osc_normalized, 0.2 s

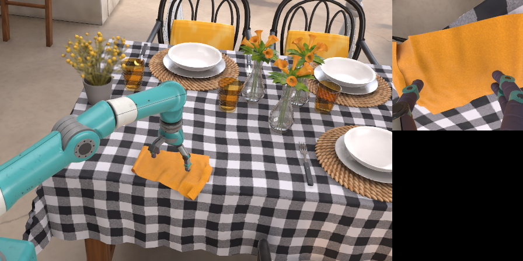R 465 -386 796, 9 -3 -100, 42 91 1, 95, tips 0 -56 123, 10 54 123, -10 54 123. Camera -504 -508 1628, 80 5 -59, 12 -99 7

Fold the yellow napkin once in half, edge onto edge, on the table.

[0.005, 0.004, -0.006, 0.000, 0.000, 0.000, -0.80, 0.000, 0.000, 0.000, 0.000, 0.000, 0.000, 0.000, 0.000, 0.000]
